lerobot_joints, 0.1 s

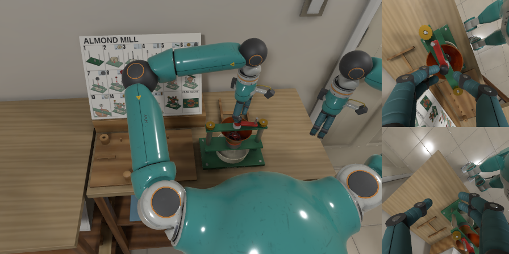R joints 128 99 -64 133 125 -102 -76, 333 -261 224, 0 0 -100, -80 59 0, 50, tips 0 -34 145, 12 33 146, -12 33 147. L joints 136 43 -69 101 -66 98 -118, 402 -20 222, 0 0 -100, -86 50 0, 26, tips 0 23 146, 12 -19 146, -12 -20 147. Torso joints 370. Base. Camera -191 207 890, 63 -8 -77, -9 -100 2
{"right_j1.pos": 128.3, "right_j2.pos": 99.0, "right_j3.pos": -63.5, "right_j4.pos": 132.5, "right_j5.pos": 125.1, "right_j6.pos": -101.6, "right_j7.pos": -75.8, "right_grip.pos": 39, "right_thumb_x.pos": 0.0, "right_thumb_y.pos": -33.8, "right_thumb_z.pos": 145.1, "right_index_x.pos": 11.5, "right_index_y.pos": 32.6, "right_index_z.pos": 146.3, "right_middle_x.pos": -11.5, "right_middle_y.pos": 33.1, "right_middle_z.pos": 146.5, "left_j1.pos": 135.8, "left_j2.pos": 42.6, "left_j3.pos": -69.3, "left_j4.pos": 101.2, "left_j5.pos": -66.1, "left_j6.pos": 98.0, "left_j7.pos": -118.2, "left_grip.pos": 20, "left_thumb_x.pos": 0.0, "left_thumb_y.pos": 22.8, "left_thumb_z.pos": 145.5, "left_index_x.pos": 11.5, "left_index_y.pos": -19.3, "left_index_z.pos": 146.4, "left_middle_x.pos": -11.5, "left_middle_y.pos": -20.4, "left_middle_z.pos": 146.9, "t1.pos": 369.7, "forward.pos": 0.0, "left.pos": 0.0, "turn_left.pos": 0.0}

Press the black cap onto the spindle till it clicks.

{"right_j1.pos": 128.3, "right_j2.pos": 99.0, "right_j3.pos": -63.5, "right_j4.pos": 132.5, "right_j5.pos": 125.1, "right_j6.pos": -101.6, "right_j7.pos": -75.8, "right_grip.pos": 40, "right_thumb_x.pos": 0.0, "right_thumb_y.pos": -34.1, "right_thumb_z.pos": 144.9, "right_index_x.pos": 11.5, "right_index_y.pos": 33.0, "right_index_z.pos": 146.2, "right_middle_x.pos": -11.5, "right_middle_y.pos": 33.2, "right_middle_z.pos": 146.4, "left_j1.pos": 135.7, "left_j2.pos": 42.6, "left_j3.pos": -69.3, "left_j4.pos": 101.2, "left_j5.pos": -66.1, "left_j6.pos": 98.0, "left_j7.pos": -118.2, "left_grip.pos": 24, "left_thumb_x.pos": 0.0, "left_thumb_y.pos": 24.5, "left_thumb_z.pos": 145.7, "left_index_x.pos": 11.5, "left_index_y.pos": -22.5, "left_index_z.pos": 146.1, "left_middle_x.pos": -11.5, "left_middle_y.pos": -22.7, "left_middle_z.pos": 147.0, "t1.pos": 369.6, "forward.pos": 0.1, "left.pos": 0.0, "turn_left.pos": 0.0}
